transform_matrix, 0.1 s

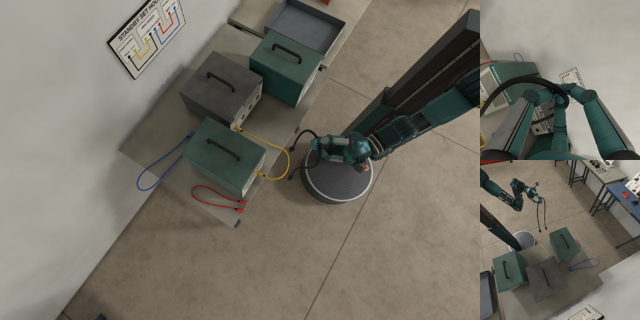R 398 -387 1381, 20 -97 -14, -83 -25 50, 0, tips 0 -6 154, 6 3 154, -5 3 155. Base. Camera 732 -487 2102, -25 -13 -96, -39 92 -3
matrix: 0.518 -0.831 0.204 0.398 -0.015 -0.247 -0.969 -0.387 0.855 0.499 -0.140 1.381; gripper: 0.000; thumb: 0.000 -0.006 0.154; index: 0.006 0.003 0.154; middle: -0.005 0.003 0.155
base: 0.000 0.000 0.000

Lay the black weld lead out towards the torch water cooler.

matrix: 0.519 -0.832 0.195 0.395 -0.019 -0.239 -0.971 -0.388 0.855 0.500 -0.140 1.381; gripper: 0.052; thumb: 0.000 0.027 0.130; index: -0.031 -0.018 0.117; middle: 0.034 -0.019 0.115
